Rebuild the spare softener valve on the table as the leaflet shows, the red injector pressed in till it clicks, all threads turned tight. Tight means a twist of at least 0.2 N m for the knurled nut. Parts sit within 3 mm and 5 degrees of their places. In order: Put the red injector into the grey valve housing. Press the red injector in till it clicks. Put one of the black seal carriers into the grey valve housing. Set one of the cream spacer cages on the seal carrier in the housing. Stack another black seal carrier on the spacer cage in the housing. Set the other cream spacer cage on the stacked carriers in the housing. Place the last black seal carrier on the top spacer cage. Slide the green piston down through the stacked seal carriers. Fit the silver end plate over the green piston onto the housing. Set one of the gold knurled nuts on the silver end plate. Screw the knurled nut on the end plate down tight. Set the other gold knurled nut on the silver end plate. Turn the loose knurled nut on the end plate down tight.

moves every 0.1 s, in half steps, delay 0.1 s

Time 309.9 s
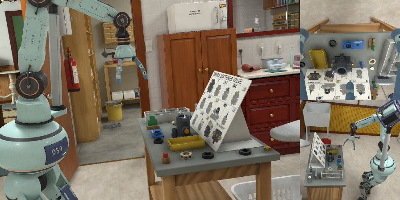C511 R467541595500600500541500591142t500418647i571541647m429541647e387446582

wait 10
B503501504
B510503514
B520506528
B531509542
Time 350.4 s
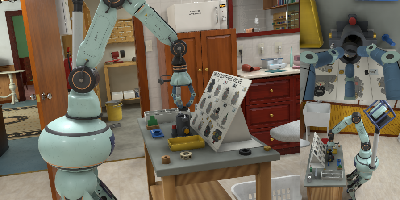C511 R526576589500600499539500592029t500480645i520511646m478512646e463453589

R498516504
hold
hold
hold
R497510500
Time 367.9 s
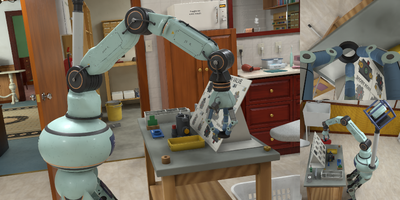C511 R553584519500600505446495584029t500477645i519511645m480511645e488481555

R452462586498500501500
R458468590498500501500
R463472593
R465474597500500503500
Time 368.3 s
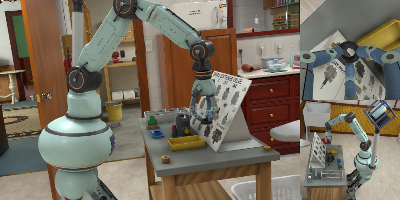C511 R542576537501600504446497584029t500477645i519511645m480511645e478465567

R466478598498500501500
R472484599498500501500
R473490601
R476496601498500501500
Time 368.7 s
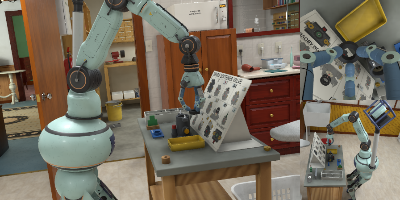C511 R534571558500600502446499584029t500477645i519511645m480511645e468457579

R478504600
R478514597
R482522579
R485526556
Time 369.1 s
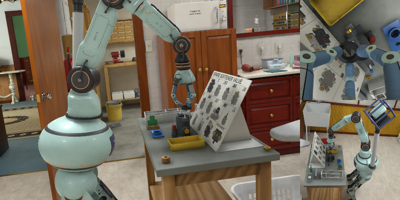C511 R528572580500600500447500585029t500477645i519511645m480511645e463453587

R491526537500500500500
R494520522
R497512510
hold
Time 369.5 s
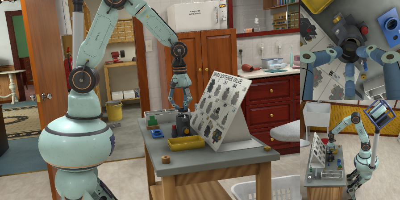C511 R526577589500600500447500585029t500477645i519511645m480511645e464454590

hold
hold
R498512501
R495522504
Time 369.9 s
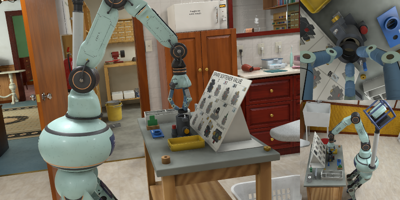C511 R526578589500600500447500585029t500477645i519511645m480511645e465454590

R497522502
R498518501
R500516500
R500514500
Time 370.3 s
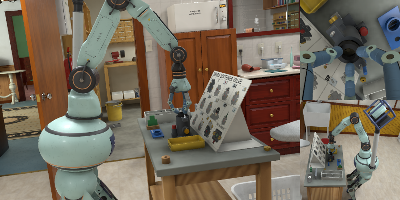C511 R525582590500600500447500584029t500477645i519511645m480511645e467455590

hold
R499502498
hold
R500500500
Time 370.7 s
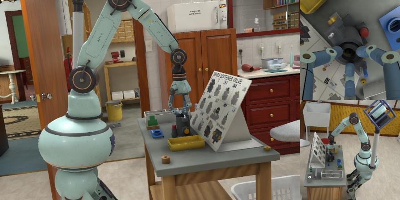C511 R525584590500600500447500585029t500477645i519511645m480511645e469456590

hold
Rt500509496i487493493m513492493
Rt500497500i501501499m500500499
Rt500489501i510506501m491506501
Rt500487502i512507502m489507502
Rt500490502
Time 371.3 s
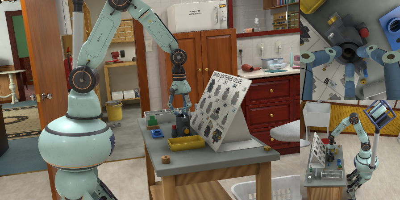C511 R525584590500600500447500585033t500474645i520512645m479512645e469456590

Rt500497501m495503501
hold
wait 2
R500498500
R500488500
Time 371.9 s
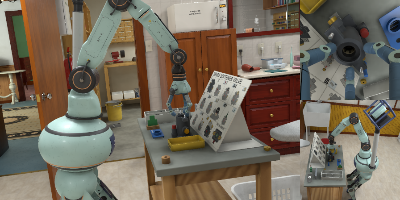C511 R525584590500600500447500585054t500465647i530517647m470518647e469456590

R501478504
R508472521500506500500
R515468544500512500500
R526470571500520500500
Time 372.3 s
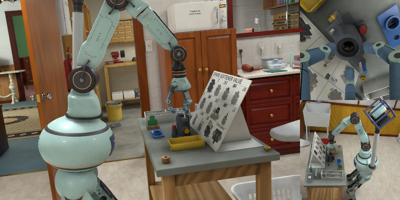C511 R526580592500600500448500585054t500465647i530518647m470518647e466455590

R533474590500526500500
R536480598501530502500
R539486598501532502500
R541490597500532500500
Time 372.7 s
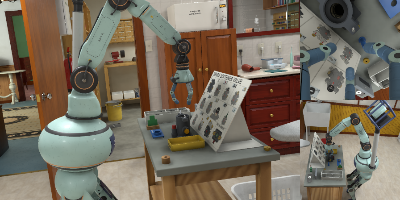C511 R532574610500600500465500594054t500465647i530518647m470518647e467456597

R544492597500534500500
R546496593502534499500
R553500593502534499500
R559504591502534499500
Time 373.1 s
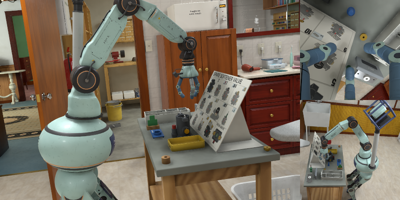C511 R541572631500600500489500599054t500465647i530518647m470518647e474462605

R564506585502534499500
R573508573502532499500
R579510561500530500500
R575512539502524499500
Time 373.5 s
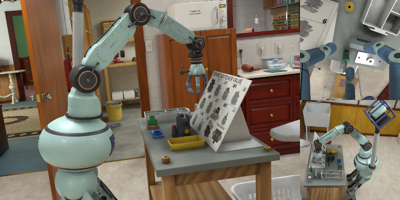C511 R555573650500600500515500599054t500465647i530518647m470518647e485474615

R565510516502518499500
R550504497502514499500
R538502487502510499500
R526500485502506499500
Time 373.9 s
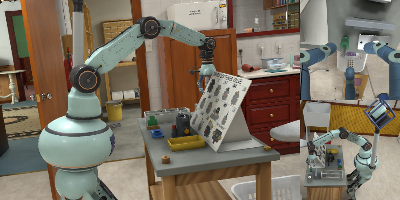C511 R569575655499600500530500595054t500465647i530518647m470518647e494488620

R516500488500504500500
R508500494
hold
hold
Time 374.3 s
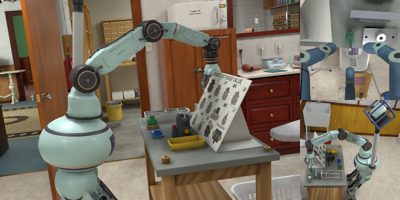C511 R573575653499600500533500594054t500465647i530518647m470518647e497492619

R500514500500500497500t500507500i495497500m506496500
R502528499t500513500i489494500m511493500
R502532499t500512500i489494500m511493500
R501528502499500498500t500504499i496498499m505497498
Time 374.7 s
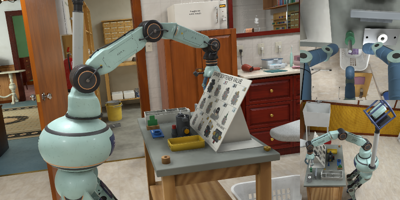C511 R573578653500600500533500594044t500471647i527515647m474515647e497492619

R500524500t500510496i488493495m513493494
R500520500t500504498i496497498m505497498
Rt500509497i489494496m511494496
R500504500t500511495i486492493m514492493
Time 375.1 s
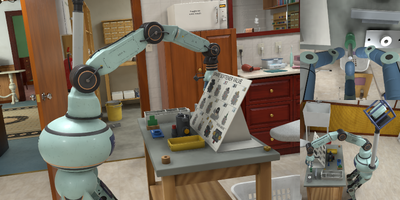C511 R573584653501600500533500594019t500482644i516509644m486508644e498494619

Rt500499501i500500501m499501501
Rt500492504i508505505m490506505
Rt500495503i504502503m496503503
Rt500508497i490494495m510494495
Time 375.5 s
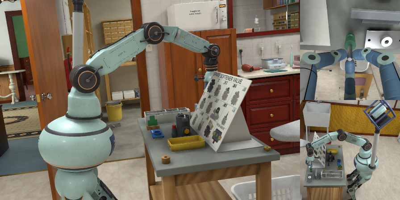C511 R573584653501600500533500594014t500483645i513508644m488507644e498494619

Rt500519490i477486485m524486485
Rt500501501i500500502m499500502
Rt500499501i501501501m498501502
Rt500508496i490495494m508495495
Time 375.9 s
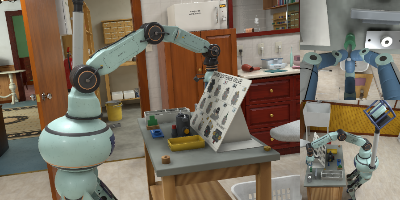C511 R573584653501600500533500594005t500487644i509505643m492504643e498494619

Rt500517490i479488484m520488484
Rt500517490i479488484m521488484
R500496500t500517491i480488485m521488485
R500490500
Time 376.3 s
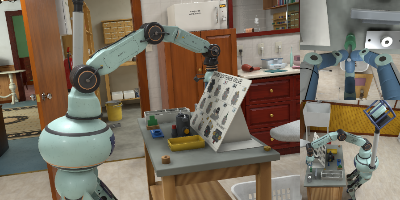C511 R573584653501600500533500594004t500488643i508505643m492504643e498494619

R498480501
R495458504t500517490
R489432506
R473416508
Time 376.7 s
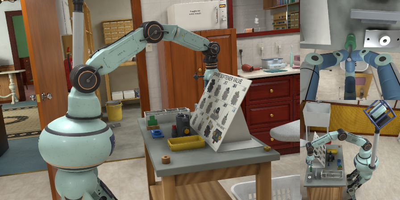C511 R573580653501600500533500594004t500489644i508505643m493505643e497492619

R455414507
R439418499
R428430487
R421444469
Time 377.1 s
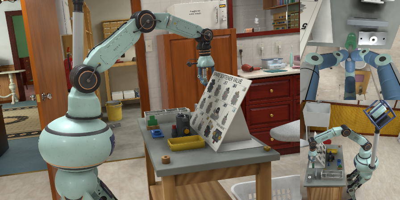C511 R564562654501600500533500594004t500489644i508505643m493505643e488478617

R421456452
R424468440
R428476432
R431484422
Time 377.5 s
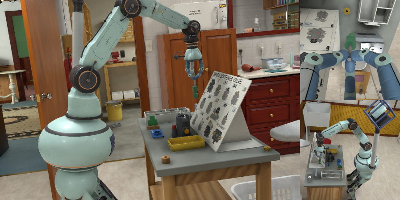C511 R547552644502600500533499594004t500489644i508505643m493505643e472461609

R437490417
R445494414
R447498410
R454502409
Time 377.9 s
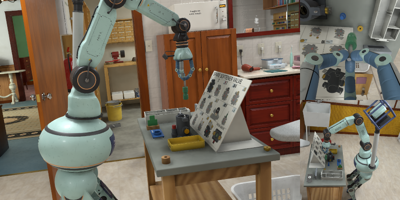C511 R533550626501600500533499594004t500489644i508505643m493505643e458452599

R460506407
R469510413
R479512423
R490514437
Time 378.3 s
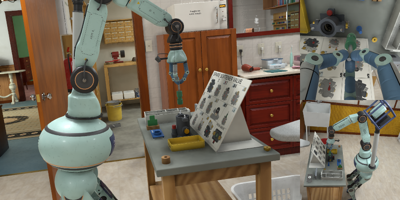C511 R524552606501600500533499594004t500489644i508505643m493505643e449448592

R498514451
R505514461
R507514467
R506514475500500500500
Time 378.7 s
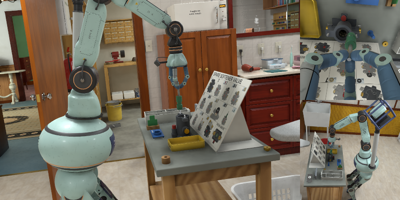C511 R524555594501600500533499594004t500489644i508505643m493505643e450448590

R507510482
R504508489
R502504493
R499502496
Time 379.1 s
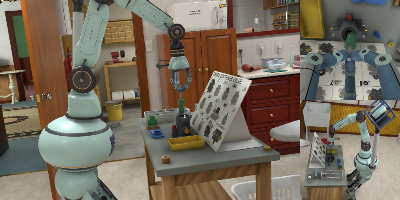C511 R525558590501600500533499594004t500489644i508505643m493505643e452448590

hold
R500498500
hold
hold
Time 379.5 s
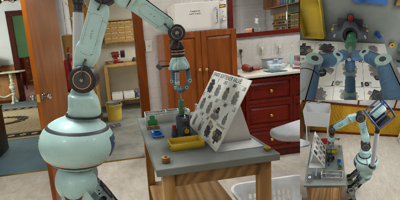C511 R525559589501600500533499594004t500489644i508505643m493505643e453449590

hold
R501506502494500502500
R502512503490500503500
R502508503492500503500t500517489
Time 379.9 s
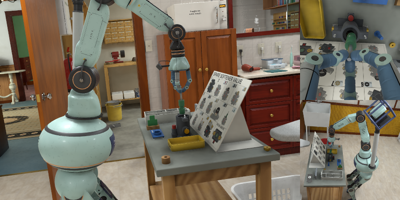C511 R525559590500600499533501594004t500489644i508505643m493505643e453449590

hold
hold
Ri481487486
hold
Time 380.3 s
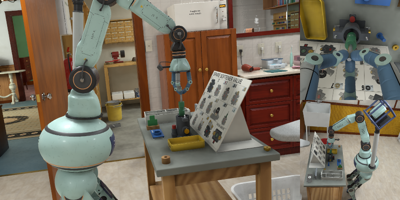C511 R526560590499600495533505594004t500489644i508505643m493505643e455449590

R501502502
R503508500
R502512499
R502510499
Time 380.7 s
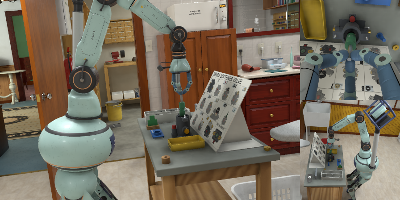C511 R526561590499600495533505594004t500489644i508505643m493505643e456450590

R500508500
R500508500
R500506500
hold
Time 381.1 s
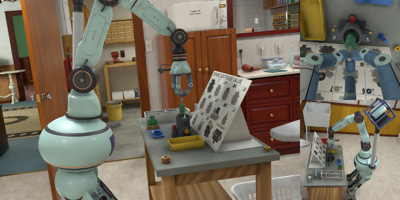C511 R526564590499600495533505594004t500489644i508505643m493505643e457450590

hold
hold
R500512500
R498528501
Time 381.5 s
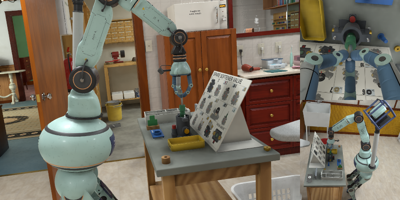C511 R526564590499600495533505594004t500489644i508505643m493505643e457450590

R498534501
R500532500
R500532500i480487485m519487485
R500534500
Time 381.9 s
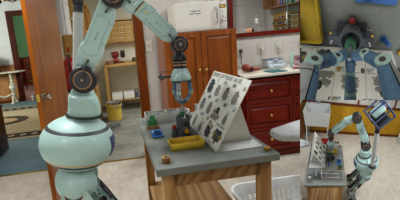C511 R526572590499600495533505594004t500489644i508505643m493505643e461452591

R499536498
R500532500
R500520500
hold
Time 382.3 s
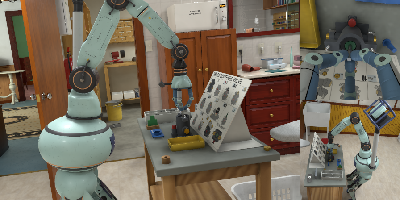C511 R526580590499600495533505594004t500489644i508505643m493504643e466455591

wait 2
R500502500t500513492i485490489m515490489
Rt500505498i495497497m505496497
Rt500499500i501501500m499501500
Rt500497500i503502500m497502500
Rt500495500i504502500m496502500
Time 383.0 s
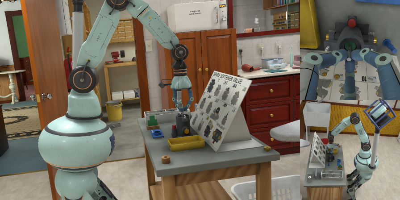C511 R526580590499600495533505594007t500487644i509506644m491505644e467455591

Rt500484501i514508502m485509502
Rt500486502i514508503
Rm488507502
hold
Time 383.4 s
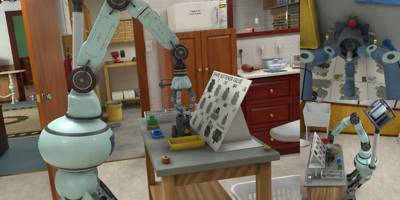C511 R526580590499600495533505594036t500473646i522513646m479513645e467455591

Rm497501501
R500498500
R500488500
R500478500
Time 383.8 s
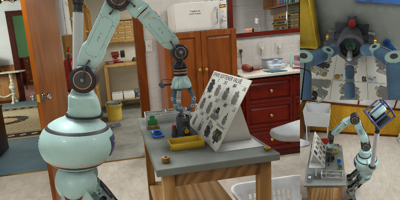C511 R526580590499600495533505594042t500471646i525514646m475514646e467455591

R500468503
R500460507i501500500
R506460528
R510464553
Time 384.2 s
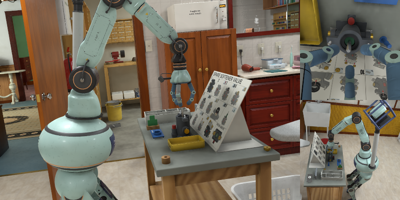C511 R526572591499600495533505594042t500471646i525514646m475514646e462453591

R518474580500498500500
R526484593
R532494599503498500500
R538498599
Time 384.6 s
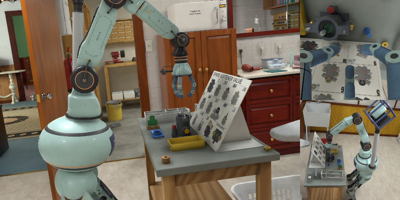C511 R530567609499600495533505594042t500471646i525514646m474514646e462453595

R542502596502498499500
R544506595503498498500
R547510595504498499500
R550514593
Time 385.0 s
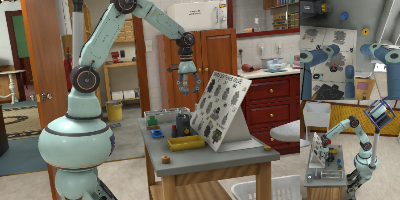C511 R539567631500600496531504595042t500471646i525514646m474514646e470459604

R552518589502498499500
R555520589503496498500
R557522585
R558526584
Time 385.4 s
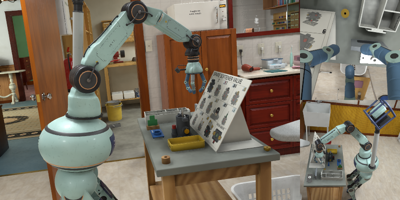C511 R550571651500600497529503596042t500471646i525514646m474514646e480470614

R559534581503498500500
R560540575
R559552571503498498500
R553560563
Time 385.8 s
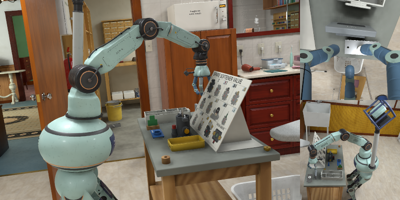C511 R563579669499600498528502596042t500471646i525514646m474514646e491488626

R539564545503498498500
R526562528
R515546514
R508534507
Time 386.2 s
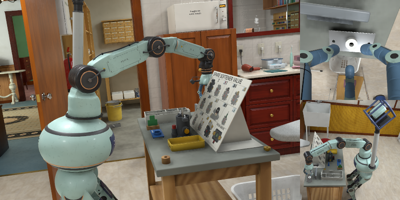C511 R571592678500600499527501596042t500471646i525514646m474514646e498510633

R503516500
R502504499
hold
hold
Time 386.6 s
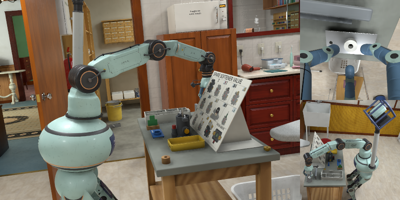C511 R571595678500600500527500596042t500471646i525514646m474514646e499514634

R498516501
R498532501500498500500
R498536501
R500532500
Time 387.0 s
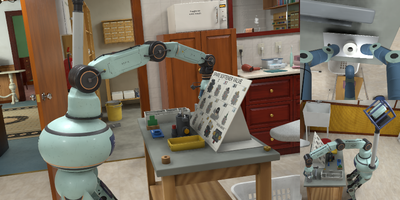C511 R571600678500600500527500596042t500471646i525514646m474514646e499516634

R500528500
R500522500
R500512500
hold
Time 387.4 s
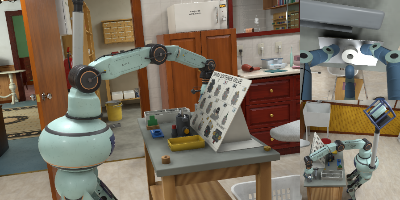C511 R571605678500600500526500596042t500471646i525514646m474514646e500519634

hold
Rt500504500i496498500m504498500
hold
Rt500504500i496498500m504498500
Rt500504500i496498500m504498500
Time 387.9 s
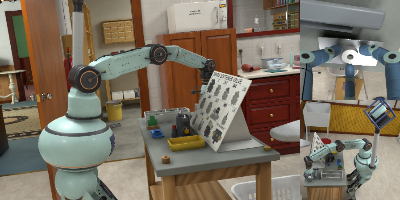C511 R571605678500600500526500596036t500474646i523513646m477513646e500519634

Rt500504500i496498500m504498500
Rt500504500i496498500m504498500
Rt500504500i496498500m504498500
Rt500504500i500501500m504498500
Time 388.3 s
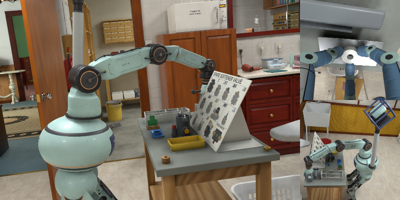C511 R571605678500600500526500596027t500479646i519511647m482511647e500519634

Rt500501500i498499499m501499499
Rt500508496i487492494m512493494
Rt500515492i478487488m520488488
Rt500516492i479487488m520488488
R500498500
R500492500
